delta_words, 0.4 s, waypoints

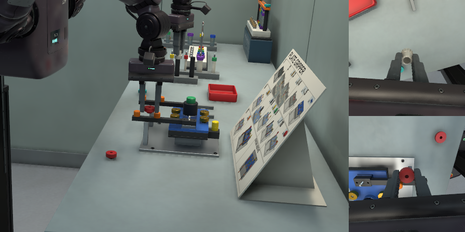R -38 400 1262, 0 100 1, -100 0 -4, 25. L 35 342 1728, 0 100 0, -48 0 -88, 17. Base. Camera 525, 2 32 95, 100 -6 0

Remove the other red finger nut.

R left 31 down 63 near 51 cw 16 close 25 L right 0 tipaway 0 close 17 B500500500
